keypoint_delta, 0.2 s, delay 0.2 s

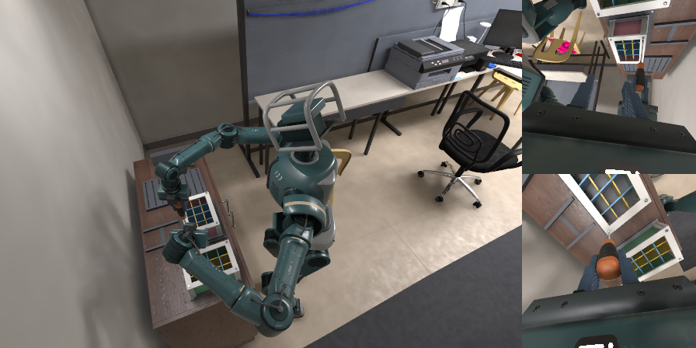R -328 891 670, 0 100 1, 100 0 -6, 29. L -219 815 513, 4 71 71, -100 0 5, 46. Base. Camera 1975, 0 72 69, 100 1 0

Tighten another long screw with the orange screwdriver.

R502496501532499481461499517 L500500500 B500500500
